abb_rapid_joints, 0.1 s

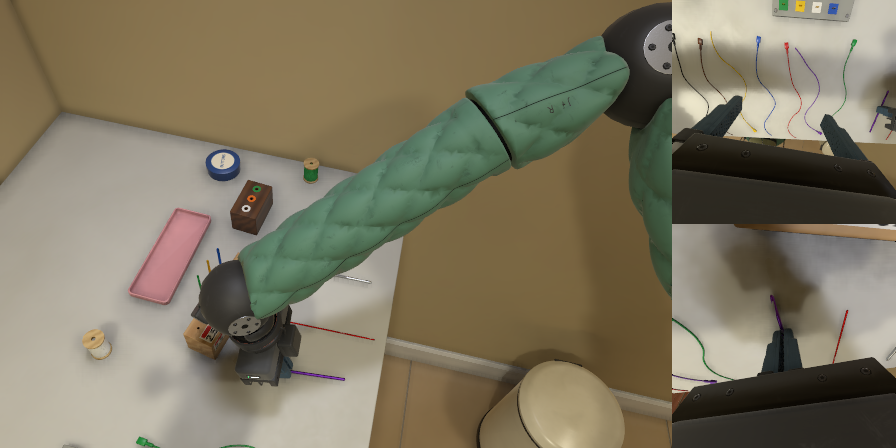R joints -45 136 30 112 121 -71 26, 667 -344 14, -25 -7 -97, 26 -97 0, 3. L joints 103 26 -85 106 104 -97 81, 680 -41 184, 0 0 -100, 0 -100 0, 110. Torso joints 460. Camera 539 -90 753, 17 -58 -80, -93 -37 7
T_ROB_R: MoveAbsJ [-44.6,135.9,30.0,112.0,120.6,-71.0,26.4], vmax, fine, tool0;
T_ROB_R: g_MoveTo 3.1;
T_ROB_L: MoveAbsJ [103.0,25.8,-84.6,105.7,103.9,-97.2,81.4], vmax, fine, tool0;
T_ROB_L: g_MoveTo 110.0;
Set_torso [460.2];

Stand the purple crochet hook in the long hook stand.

T_ROB_R: MoveAbsJ [-41.5,133.6,29.6,114.6,117.4,-67.9,27.9], vmax, fine, tool0;
T_ROB_R: g_MoveTo 0.0;
T_ROB_L: MoveAbsJ [103.0,25.8,-84.6,105.8,103.9,-97.2,81.5], vmax, fine, tool0;
